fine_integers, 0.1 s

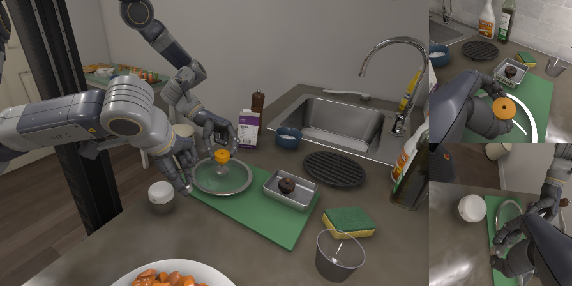R 532 -91 113, 40 11 -91, -61 77 -18, 19, tips 16 29 124, 24 62 126, 5 63 125, -10 43 56, -22 42 51. L 512 93 92, 53 -50 -69, -70 -71 -3, 38, tips 14 -18 125, 23 -70 125, 6 -71 125, -10 -42 56, -22 -42 51. Base. Camera 806 -384 461, -48 71 -52, 82 57 2
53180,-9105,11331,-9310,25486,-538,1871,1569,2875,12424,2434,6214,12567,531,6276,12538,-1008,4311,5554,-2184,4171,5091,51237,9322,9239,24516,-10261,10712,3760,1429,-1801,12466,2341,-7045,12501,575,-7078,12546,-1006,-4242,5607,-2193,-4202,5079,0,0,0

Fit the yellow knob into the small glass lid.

53175,-9108,11341,-9310,25484,-539,360,1554,3912,12148,2381,5967,12502,530,5537,12266,-1041,4259,5564,-2145,4169,5095,51271,9347,8687,24517,-10254,10722,2259,1510,-3719,12124,2248,-6247,12314,565,-6184,12260,-1055,-4192,5670,-2155,-4204,5064,2,1,1
